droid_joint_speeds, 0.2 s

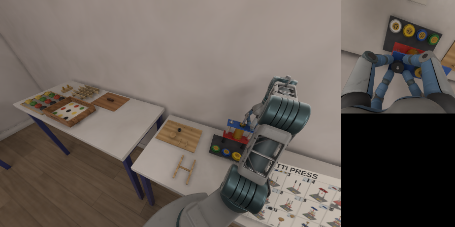R joints 84 -25 22 80 0 77 -72, 291 -527 228, 0 0 -100, 97 23 0, 37, tips 0 -28 158, 28 0 157, 0 28 157, -27 0 158. Torso joints 578. Base. Camera 18 128 760, 70 -32 -64, -41 -91 0

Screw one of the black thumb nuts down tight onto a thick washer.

[0.01, -0.04, 0.01, -0.01, 0.03, 0.00, -0.34, 0.77, 0.000, 0.000, 0.000, -0.001, 0.000, 0.005, 0.000, 0.000, 0.000, -0.006, 0.000, 0.001, 0.000, 0.000, 0.000, 0.00]
